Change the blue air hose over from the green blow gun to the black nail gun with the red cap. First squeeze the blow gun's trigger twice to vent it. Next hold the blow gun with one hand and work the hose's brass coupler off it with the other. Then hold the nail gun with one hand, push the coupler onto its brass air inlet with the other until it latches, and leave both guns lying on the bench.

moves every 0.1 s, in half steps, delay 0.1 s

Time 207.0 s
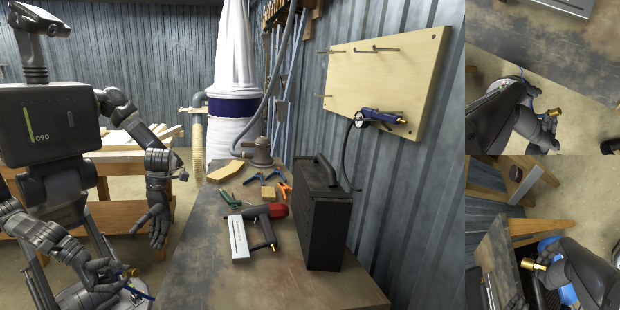C519 R425633385596511527507582443009t515536623i523560625m506560625r490543556l478542551e310613428 L439612395463559428464419453096t515512623i521394624m504394625r488393622l472397603e433591489

L546446517504510476500t500483501i500511501m500512500r500512500l500510505e538460503
Rt508549464m498469479 L561472523508514468500t500486501i500514501m500512500r500511500l500511504
L571486526507516464500t500489500i500512500m500512500r500511500l500511502
L574490526507516464500i500511500m500512500r500511500l500506501
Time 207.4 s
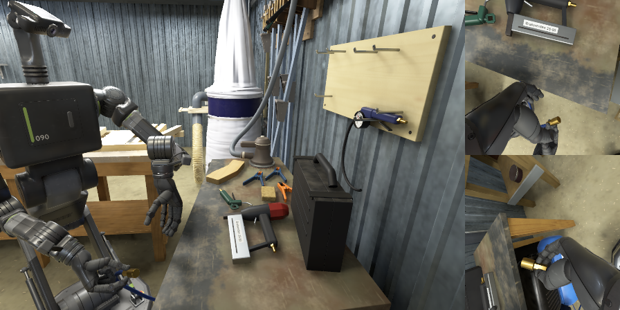C519 R425633385596511527507582443009t515536623i523560625m506560625r490543556l478542551e310613428 L449604399468567433447429453073t515495625i521408626m504406625r488406622l472411609e439584490

L575490528509516463500t500494500i500510500m500512500r500511500l500504500
L572490528509516463500t500496500i500505500m500505500r500505500
L571490526509516463500t500499500i500500499m500499500r500504500
L571492526507516464500t501485498i500507499m500503499
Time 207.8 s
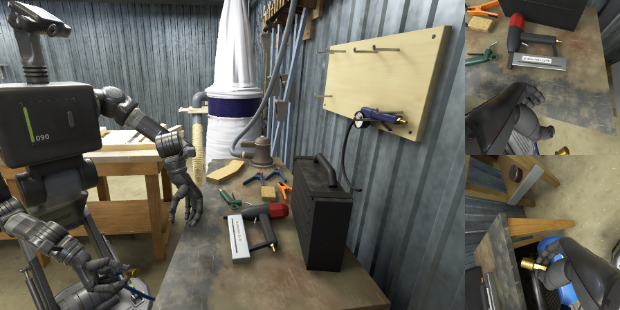C519 R425633385596511527507582443009t515536623i523560625m506560625r490543556l478542551e310613428 L465603404480578440426448457055t515488625i521419626m504418625r488417622l473417609e445579495

L571492526507516464500t500499500i500501500m500502500
L572492528509516463500t500490499i500507500m500505500e517474535
L569492527509514463500t499506500i500498500m500500501e515476536
L569492527509514463500i500498500
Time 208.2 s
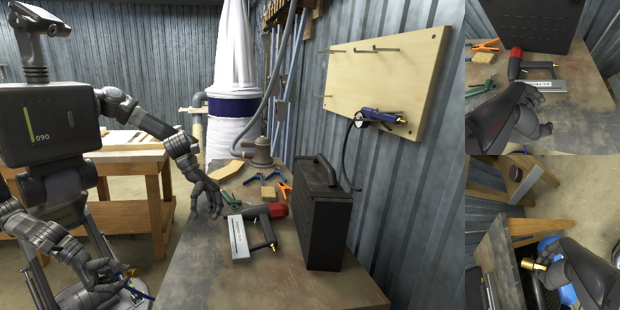C519 R425633385596511527507582443009t515536623i523560625m506560625r490543556l478542551e310613428 L480602410493584447411470464044t515480624i521423625m504421625r488419622l473417609e448574501

L569492527507516464500m500499500
L571490526507516464500
L569492527507516464500
L571494529509516463500
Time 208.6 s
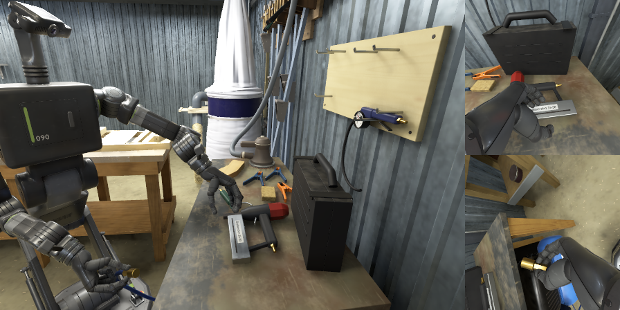C519 R425633385596511527507582443009t515536623i523560625m506560625r490543556l478542551e310613428 L495601416509587451404496473051t515486624i521420625m504420625r488419622l473417609e450571508

L569494527509516463500
L571494526507516464500e502486532
L571496526507516464500e501486530
L571502526507514464500e498492524
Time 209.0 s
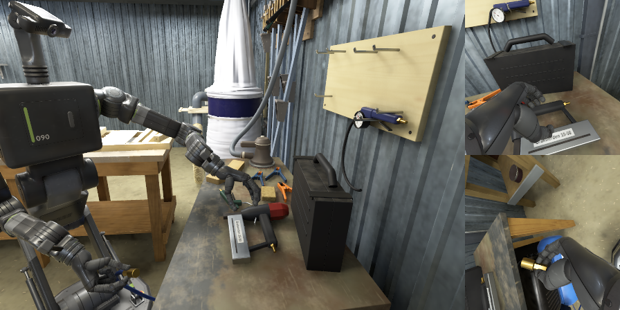C519 R425632385596511527507582443009t515536623i523560625m506560625r490543556l478542551e310613428 L510600421526585454403521485052t515486624i521420625m504420625r488419622l473417609e450569515

L558522516505512471500
L542540505504508479500
L525546496
L512538493
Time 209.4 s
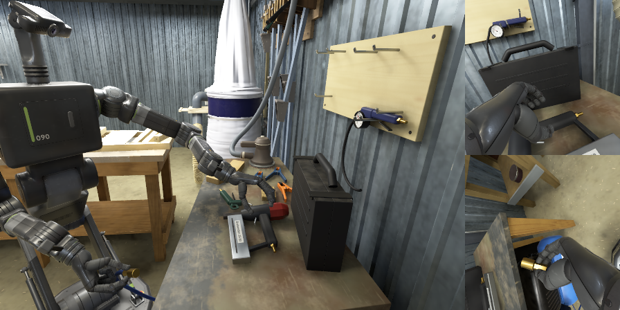C519 R425633385596511527507582443009t515536623i523560625m506560625r490543556l478542551e310613428 L522605424537581455408539494052t515486624i521420625m504420625r488419622l473417609e449569517

L504522495
hold
hold
hold
hold
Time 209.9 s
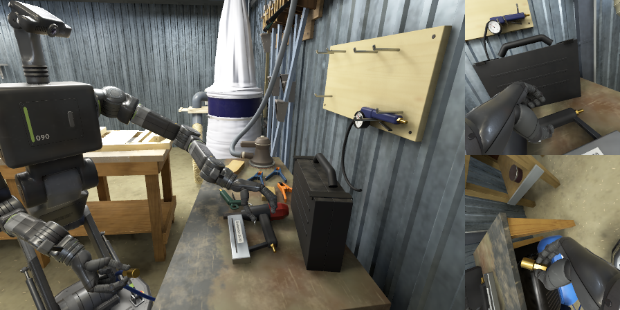C519 R425633385596511527507582443009t515536623i523560625m506560625r490543556l478542551e310613428 L523610424538581455408539493052t515486624i521420625m504420625r488419622l473417609e448572514

hold
L498494497
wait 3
L502516496
L507536492500500503500
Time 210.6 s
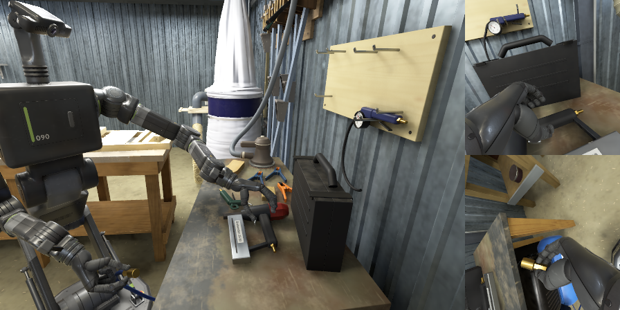C519 R425633385596511527507582443009t515536623i523560625m506560625r490543556l478542551e310613428 L523609423538581455408539493052t515486624i521420625m504420625r488419622l473417609e448572514

L510548490
L511544489500500503500
L507538489e497510477
L504530492
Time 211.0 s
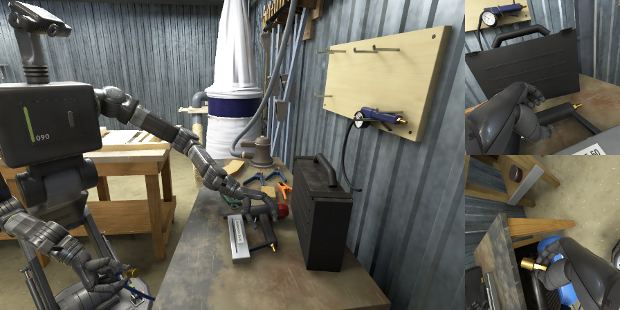C519 R425633385596511527507582443009t515536623i523560625m506560625r490543556l478542551e310613428 L525618422536582455407537493052t515486624i521420625m504420625r488419622l473417609e447575510

L501516494
hold
hold
hold
